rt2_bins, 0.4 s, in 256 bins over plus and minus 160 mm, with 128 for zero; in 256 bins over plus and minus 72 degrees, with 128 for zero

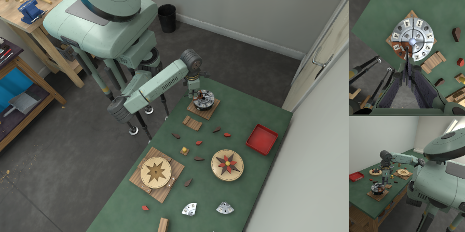R 509 -25 127, -1 1 -100, 70 -72 -2, 4. Base. Camera 824 -537 996, -33 36 -87, 85 52 -11

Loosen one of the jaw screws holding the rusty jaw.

0 153 120 128 128 128 212 255 128 128 128
